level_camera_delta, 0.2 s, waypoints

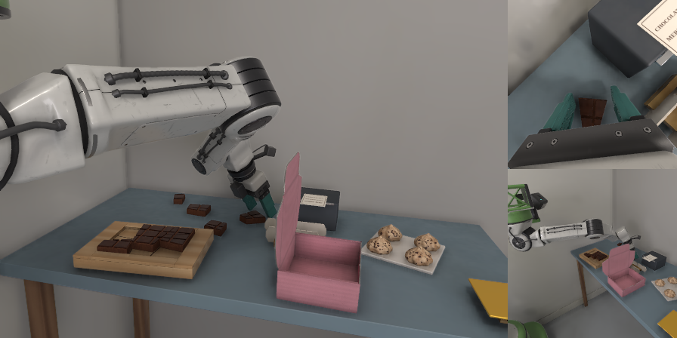R 31 370 989, 37 86 33, 67 0 -74, 66. Camera 402, 1 26 97, 100 -3 0

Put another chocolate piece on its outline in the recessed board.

R500500500500500500480
